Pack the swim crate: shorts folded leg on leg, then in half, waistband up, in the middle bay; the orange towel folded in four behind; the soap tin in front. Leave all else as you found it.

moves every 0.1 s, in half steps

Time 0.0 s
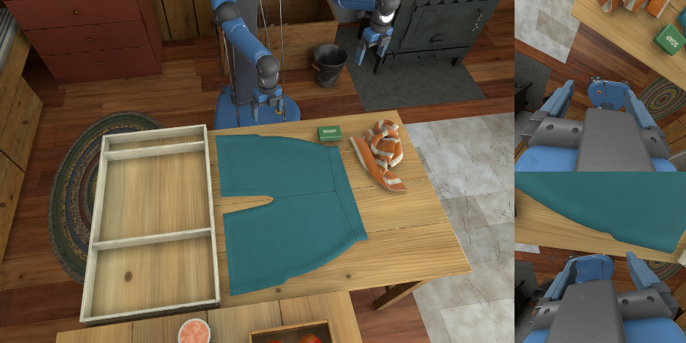C558 R508752475500600500411500454094e471693545 L606721517500600500411500454094e571687585

hold
B501500500
B503499499
L500500500 B506498499
B510497498
B513496498
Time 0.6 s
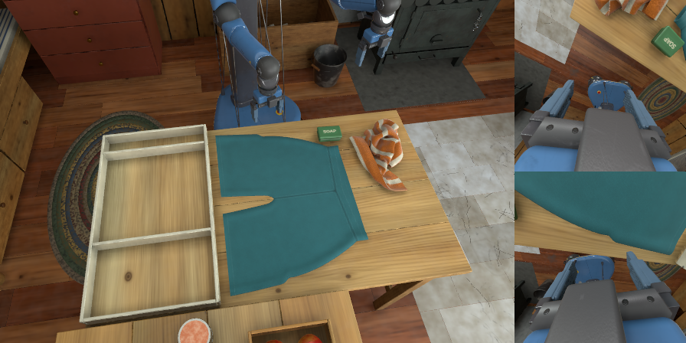C558 R508751472500600500411500455094e471693543 L606721515500600500411500454094e572687582

B515495497
B518494496
B521494495
B523493496
B525492495
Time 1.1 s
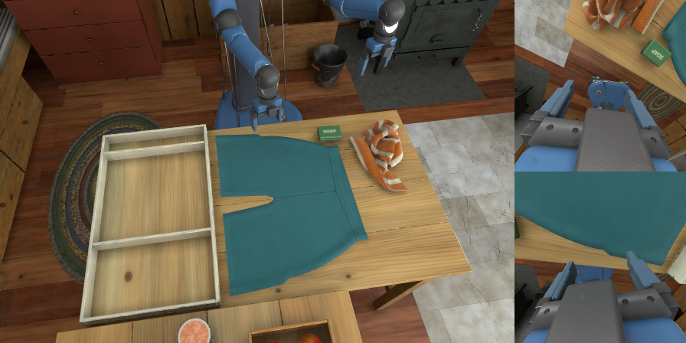C558 R508752461500600500410500456094e472693532 L606721502500600500410500456094e573687570

B527491495
B529491494
B530491494
B532490493
B533489494
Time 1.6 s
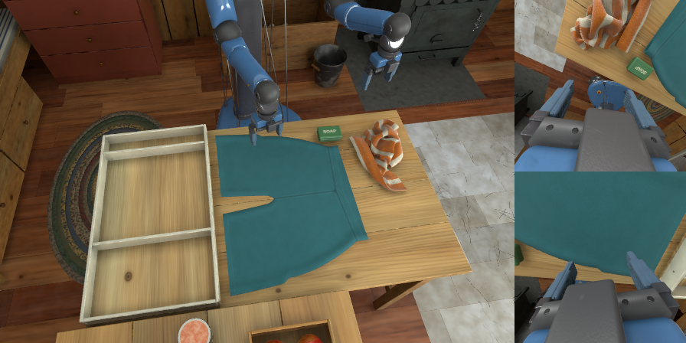C558 R507752444500600500409500458094e472693516 L606721482500600500409500458094e574687551

B533489494
B533490493
B534490493
B534489493
B534489493
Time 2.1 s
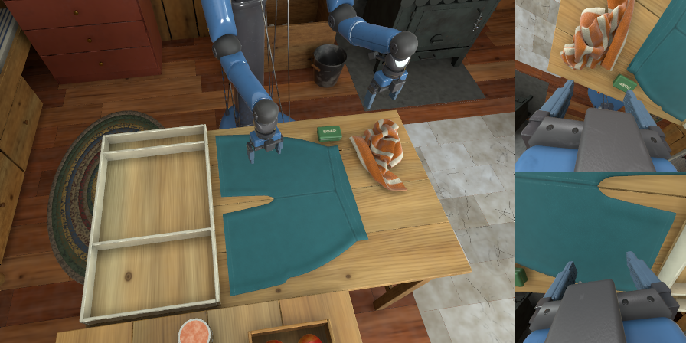C558 R505752424500600500408500461094e473693497 L606721459500600500408500460094e576687529

B533490493
B532490494
B530490494
B529491494
B527492494
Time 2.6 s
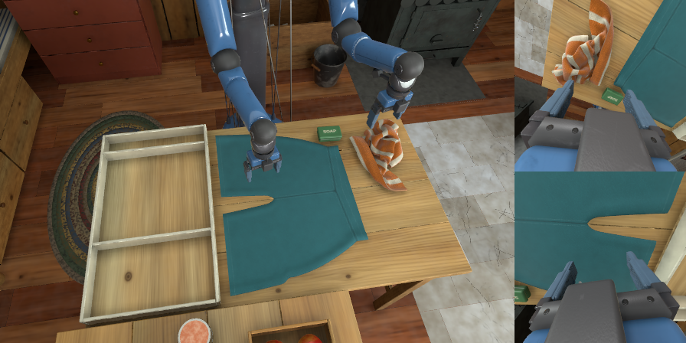C558 R503752405500600500407500463094e473693479 L605721438500600500407500463094e576687509

B525492495
B523493496
B521493496
B518494496
B516495497
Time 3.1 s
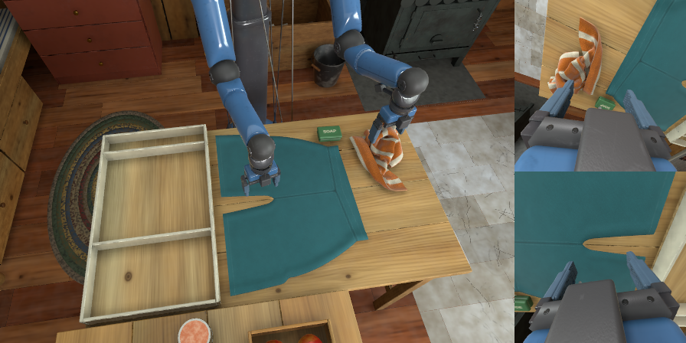C558 R502752392500600500406500465094e472693466 L604721423500600500407500464094e576687494

B513496498
B510497498
B507498498
hold
hold
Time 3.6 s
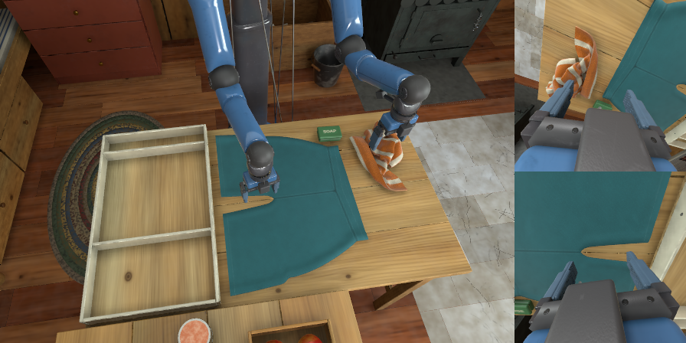C558 R501752386500600500406500465094e472693461 L603721417500600500406500465094e577687489

hold
hold
hold
hold
hold
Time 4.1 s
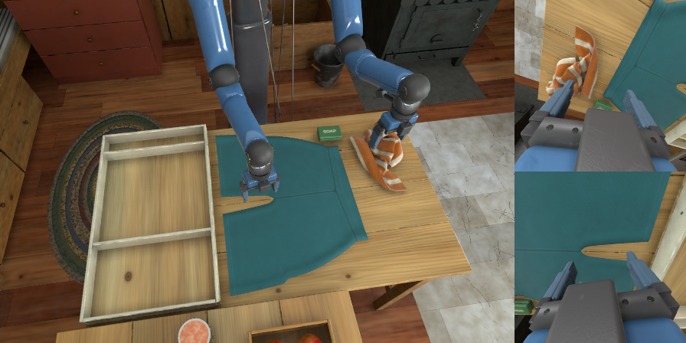C558 R501752387500600500406500465094e472693461 L603721418500600500406500465094e577687489

R493504482 L487518482
R484508466 L474536464
R482510460 L471540457
R483510459 L472540455
R482510458 L473540460
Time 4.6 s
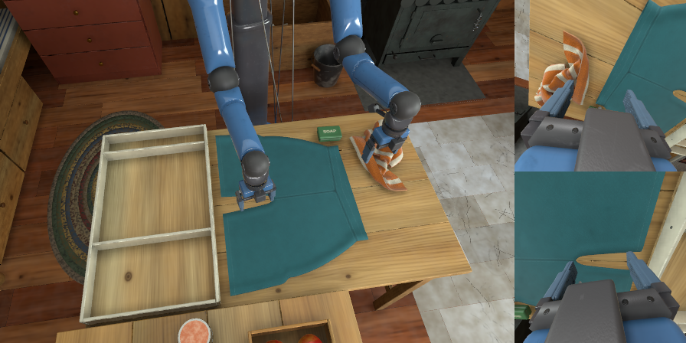C558 R497754379500600500406500465094e472690454 L597730409500600500406500465094e575685484

R483508459 L474538461
R484508461 L476538463
R484508461 L477538464
R483508459 L478538466
R482508458497500500490 L478536466497500500490
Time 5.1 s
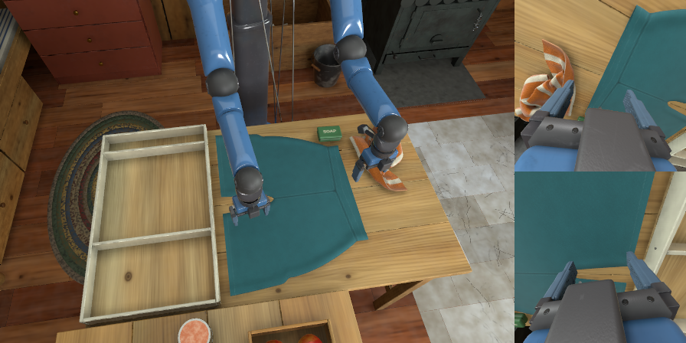C558 R493757367500600500406500465094e473682443 L591741398500600500406500465094e573679476

R483508459490504498500 L480536467493504498500
R483508459483510496480 L481536469486510496480
R483506459479512494500 L481534472483512496500
R483506459478510496488 L483534475482510497480
R483508459478510496500 L485534473480510496500
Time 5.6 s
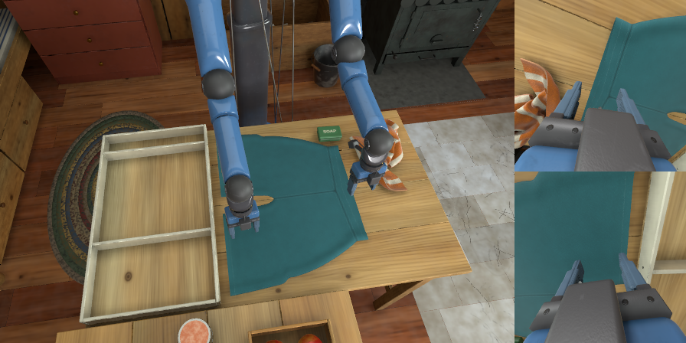C558 R488759355503599485404499472065e470680439 L585751390502599489404499472064e570677473

R485508458479510494490 L485536473482512494491
R486508456479510494500 L485534473483512496500
R485508455479510494490 L485532473483510496490
R483508456479512494500 L486532475483510496500
R484506461479510494500 L490530479483510496500
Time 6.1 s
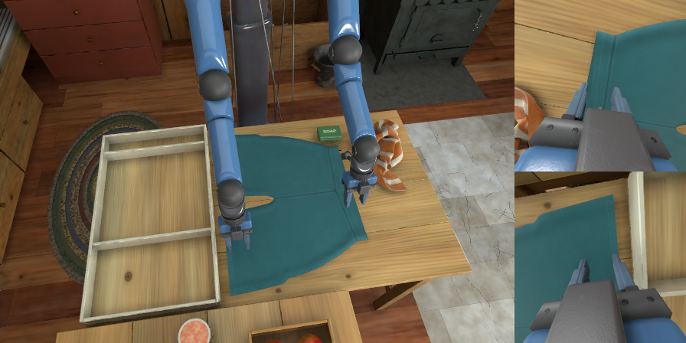C558 R484762343506594466401500483045e468678437 L581761382504596472402500483045e568676473

R492502478486506496500 L494518490490506498500
R498498494
hold
hold
hold
R500500500
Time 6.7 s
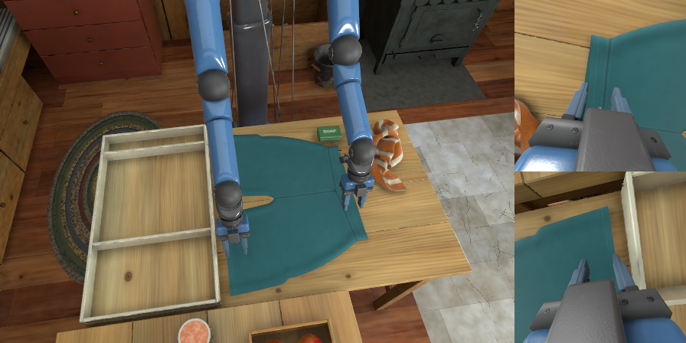C558 R482762340506591460401500486045e468678437 L581763381505595468401500485045e568676472

hold
L500498500
Re500510503 Le500512506
Re500518506 Le499520508
Re499522508 Le498524510
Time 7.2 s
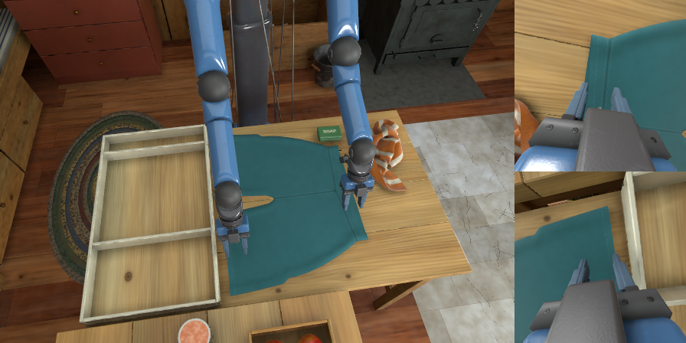C558 R482762340506591460401500486045e467680437 L581763381505595468401500485045e568678473

R500498500e499522508 Le499524508
Re499526508 Le498528510
Re499530508 Le498532510
Re498532510 Le498534510
Re499534508 Le498536510
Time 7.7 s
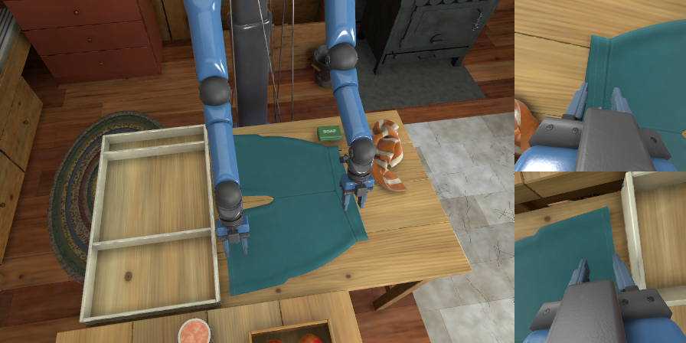C558 R482762340506591460401500486045e467688440 L580763381505595468401500485045e567686476

Re499538508 Le498538510
Re499540508 L500498500e499540508
Re500540506 Le499540508
Re500540506 Le500542506
R500498500e498542504 Le500542506
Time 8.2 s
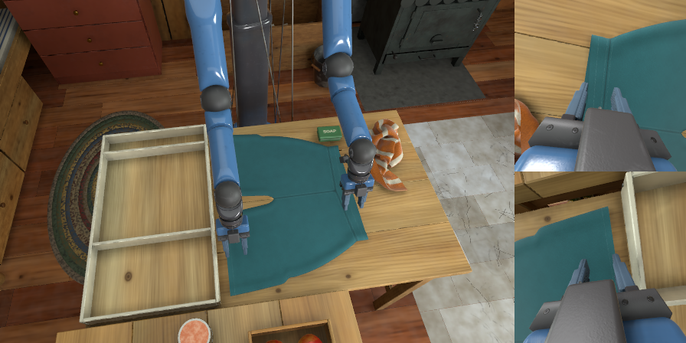C558 R482762340506591460401500486045e467699442 L580763381505595468401500485045e567698478

Re500542503 Le500544503
Re500542503 Le500542503
Re500540500 Le498542501
Re500540500 Le500540500
Re500538497 Le500540500
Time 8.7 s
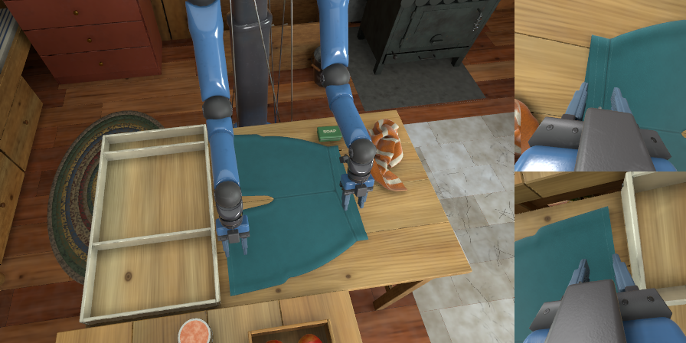C558 R482762340506591460401500486045e467711442 L580763381505595468401500485045e567710479

Re500538497 Le500538497
Re502536496 Le500538497
Re500536494 Le502536496
Re500536494 Le500536494
Re502536493 Le500536494
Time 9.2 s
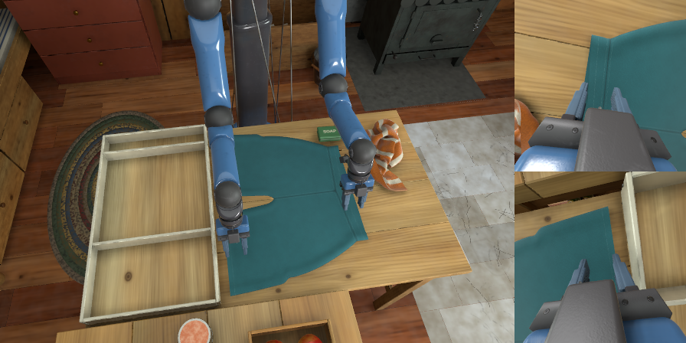C558 R482762340506591460401500486045e467721441 L581763381505595468401500485045e567720478

Re502534493 Le500536494
Re501534492 Le502534493
Re501534492 Le501534492
Re502532490 Le501534492
Re502532490 Le501532492
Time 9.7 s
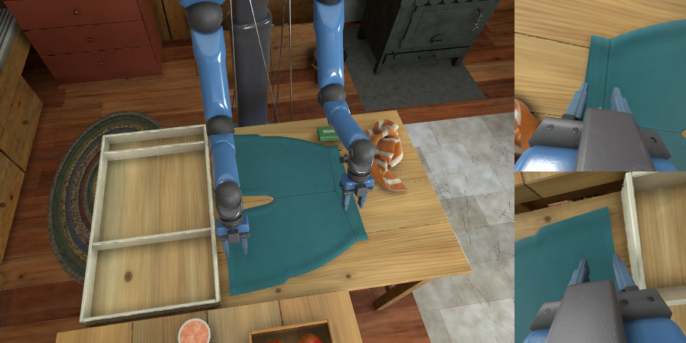C558 R482762340506591460401500486045e467731439 L580763381505595468401500485045e567730476

Re502530490 Le502532490
R500500500e501530489 L500500500e502530490
Re501530489 Le502530490
Re502528487 Le501528489
Re502524490 Le501524492
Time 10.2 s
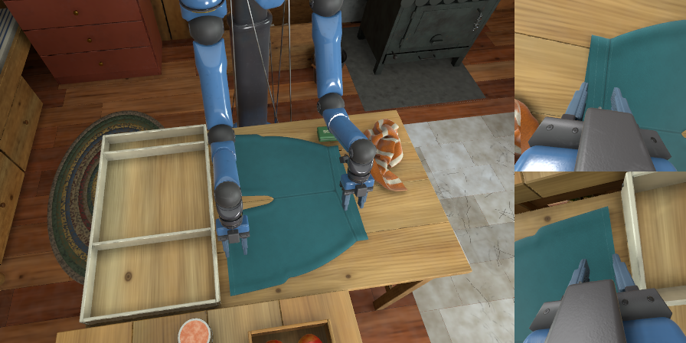C558 R482762340506591460401500486045e468739436 L581763381505595468401500485045e568738473

Re501518492 Le502520493
Re502516493 Le500516494
Re500514494 Le500514494
Re500512494 L500502500e500512494
Le500510497
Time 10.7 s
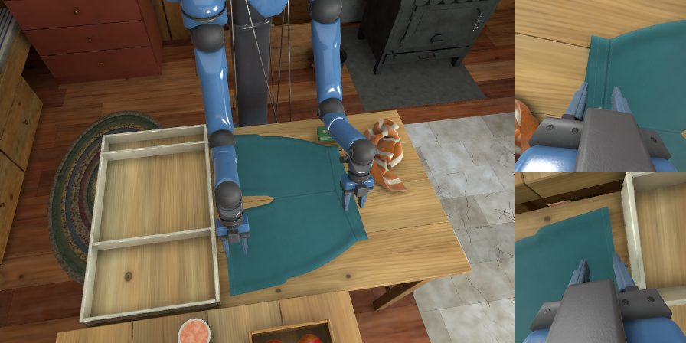C558 R482762340506591460401500486045e468744434 L581763381505595468401500485045e568743471

R500502500
Re500506497 Le500506500
hold
hold
hold
